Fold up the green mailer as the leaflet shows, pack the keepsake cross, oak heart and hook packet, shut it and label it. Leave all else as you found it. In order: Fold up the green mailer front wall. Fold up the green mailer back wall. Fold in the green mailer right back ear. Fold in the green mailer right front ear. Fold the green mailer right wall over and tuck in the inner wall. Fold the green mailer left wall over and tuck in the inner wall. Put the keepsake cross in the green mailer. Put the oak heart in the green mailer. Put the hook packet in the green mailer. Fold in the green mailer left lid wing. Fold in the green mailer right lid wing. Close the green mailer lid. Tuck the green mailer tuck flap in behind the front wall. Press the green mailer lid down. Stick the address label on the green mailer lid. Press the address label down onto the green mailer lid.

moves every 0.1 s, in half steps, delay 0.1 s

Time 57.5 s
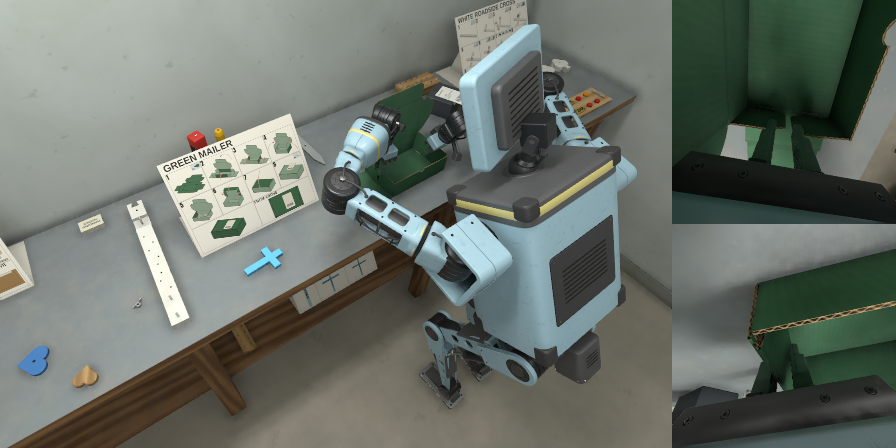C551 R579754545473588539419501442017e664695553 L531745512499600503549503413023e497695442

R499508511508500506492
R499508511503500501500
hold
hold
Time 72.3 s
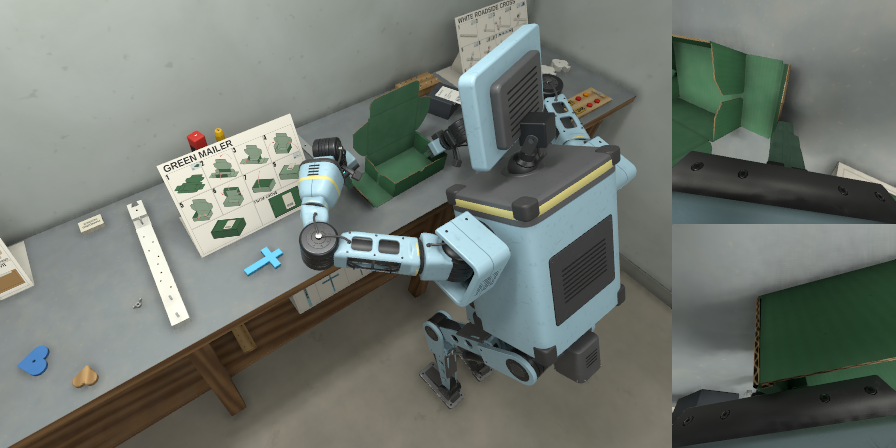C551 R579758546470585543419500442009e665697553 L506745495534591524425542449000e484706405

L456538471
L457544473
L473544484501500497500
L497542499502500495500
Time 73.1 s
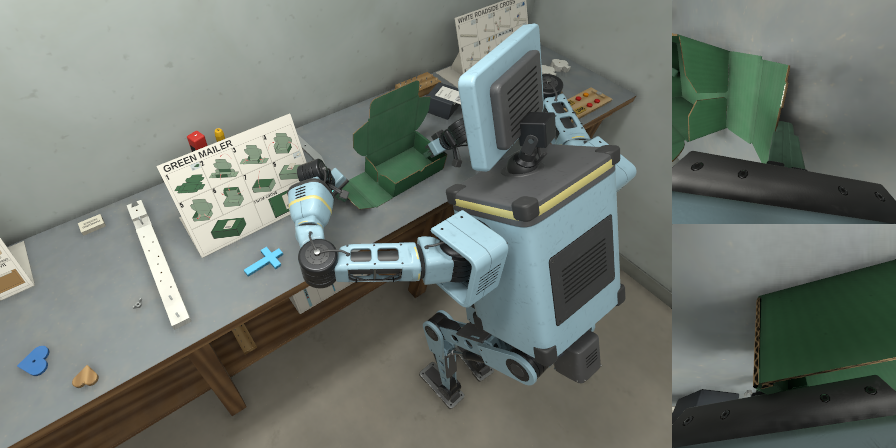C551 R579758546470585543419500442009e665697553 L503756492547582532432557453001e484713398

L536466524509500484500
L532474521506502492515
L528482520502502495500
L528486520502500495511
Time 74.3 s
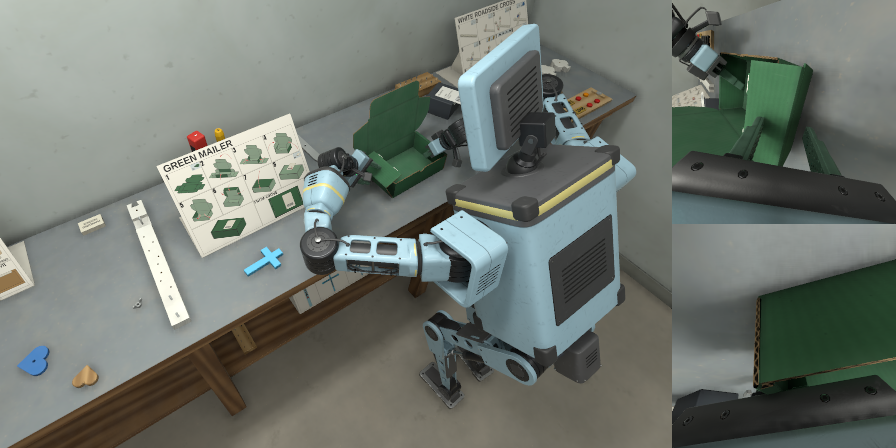C551 R579758546470585542419500441009e665697553 L527745509561567542445575462055e485714409

L529496522484502522500
L523500518480502528497
L514506510479500531500
L504510505479500531500
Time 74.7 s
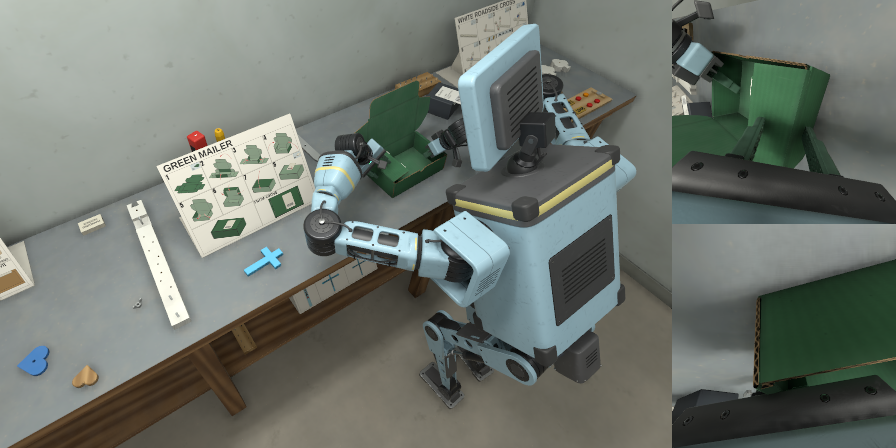C551 R579758546470585543419500442009e665697553 L534743513551579534434561456052e487708421

L501514504479500532500
L499516503481500530500e519464542
L499512503489500517500
L499506503496500506500
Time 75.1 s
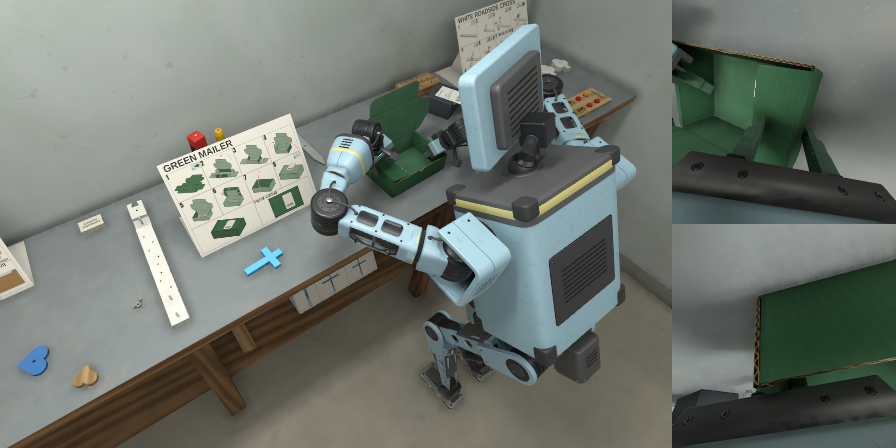C551 R579758546470585543419500442009e665697553 L535745514531593521423537448052e491701431

hold
hold
L498510501494498515497
L498520501490498531492
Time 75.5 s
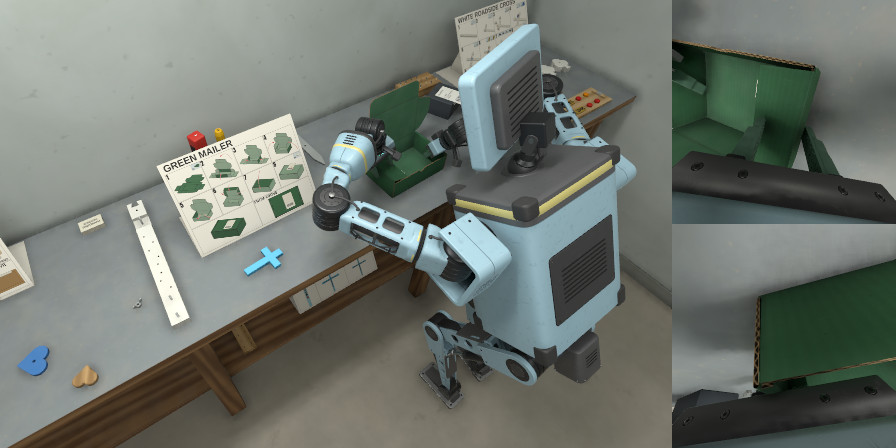C551 R579758546470585543419500442009e665697553 L535746514529594519422534447052e491700432

L499526503487498536500
L497532503489498536490
L492538501495500535492
L496538501501502534493
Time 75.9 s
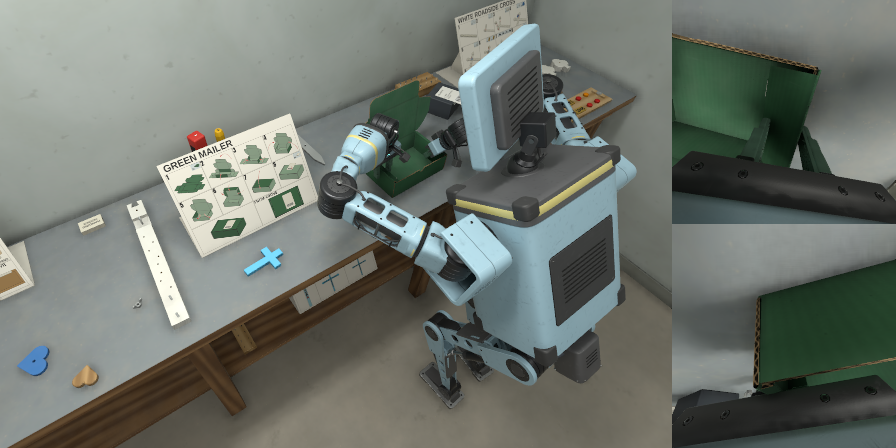C551 R579758546470585543418500442009e665697553 L534750514504599511418510443035e496695440

L494526500505500526500
L492510501508500518490
L489506499510502516490e501486497
L487504500512502515490
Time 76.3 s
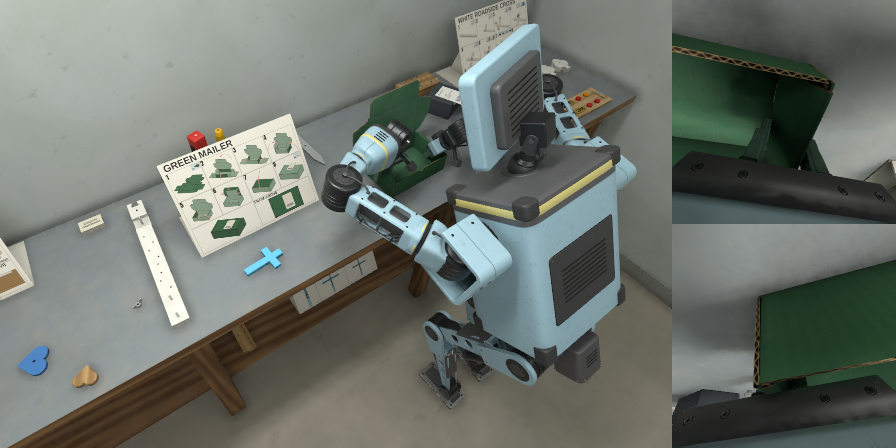C551 R579758546470585543418500442009e665697553 L533754514484598515418495443035e498693443

L492504501515502512488
L492504501516500509490
L496504501517502507491
L494504502517502507500
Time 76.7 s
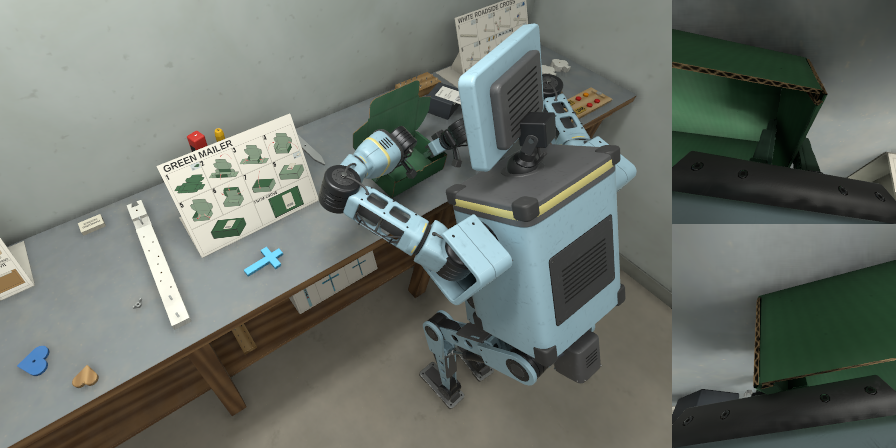C551 R579758546470585543419500442009e665697553 L531754514477594525418495443021e496692440

L494504500517500507500
L494504500518500509500
L492504501518500509500
L492504501515500507500
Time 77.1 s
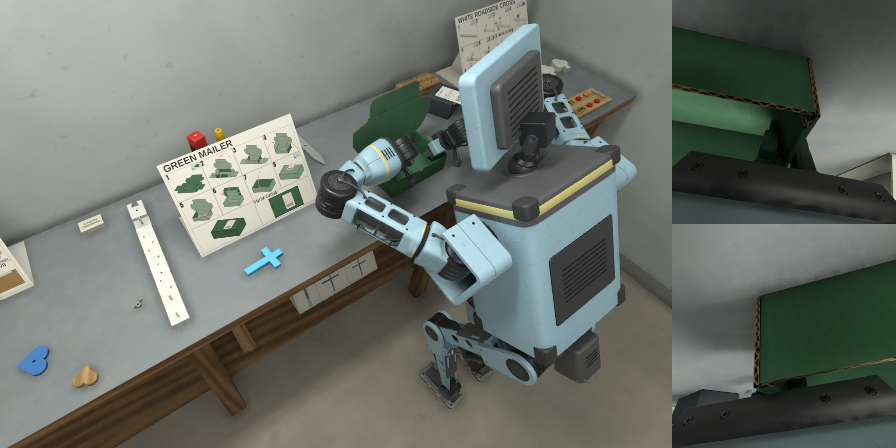C551 R579758546470585543419500442009e665697553 L531754514473588538417499444015e494693436

L492504501510500505500
hold
hold
L494504500498498501494
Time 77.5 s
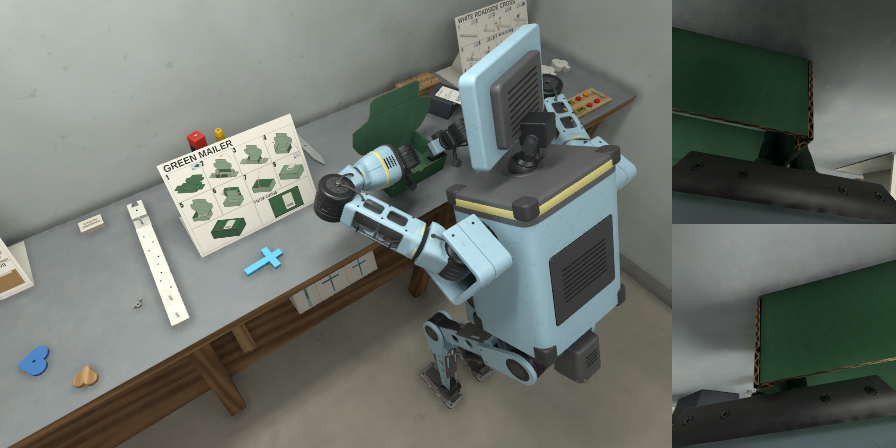C551 R579758546470585543418500442009e665697553 L530754514470584546417501444014e493694435

hold
hold
L496502501
hold
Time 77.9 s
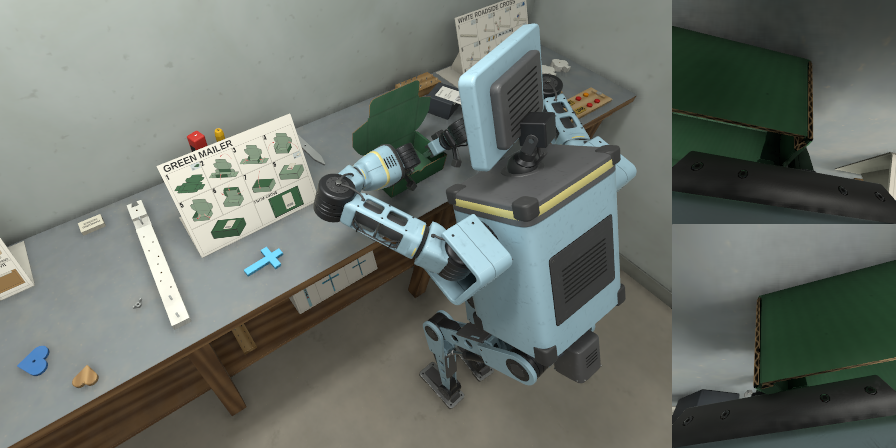C551 R579758546470585543418500442009e665697553 L530754514470584545418501443011e493694435

L496504501
L496506501
L496518501
L496534501498502501500
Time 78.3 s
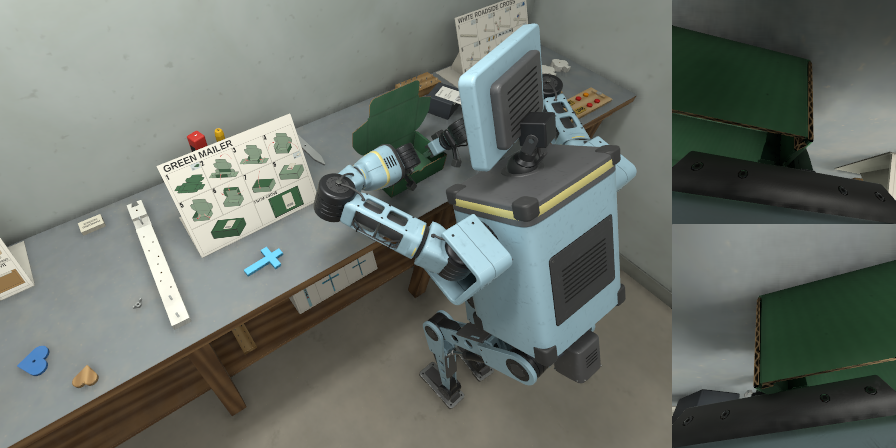C551 R579758546470585543418500442009e665697553 L530755514469584545418501443010e493694435

L498548501495502504500
L498556501493502504500
L498552501
L498548501
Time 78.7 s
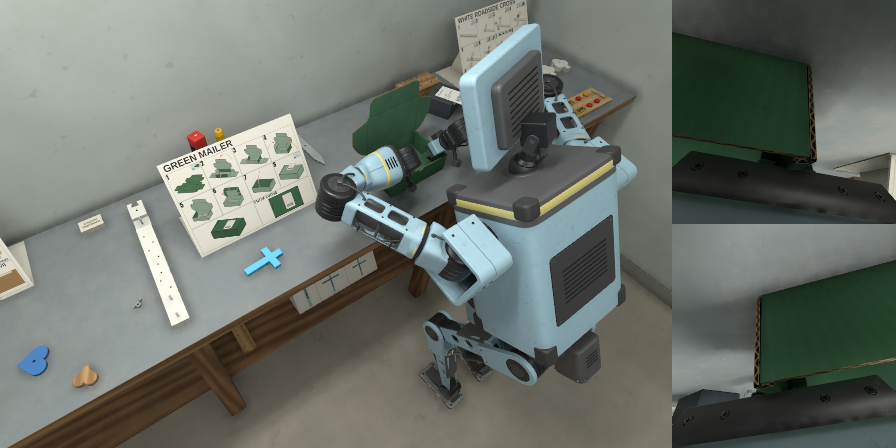C551 R579758546470585543418500442009e664697553 L530757514467584544418498443010e494695437

hold
hold
R499514503505500502521 L497546503502502506520
hold
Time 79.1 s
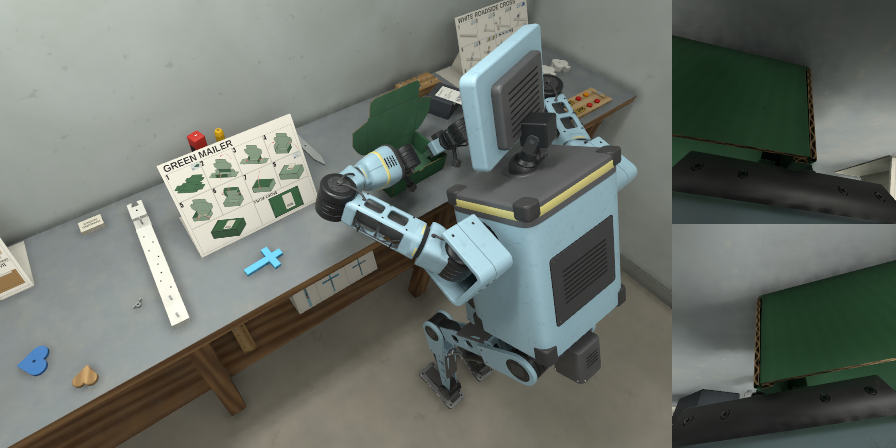C551 R579758546470585543418500442009e664697553 L530757514469585542418498443010e494695437

R499516503
R499516503503500503500
R501510502501500502504 L495538504504500507500
R502478499491500492500 L497516503501500502500
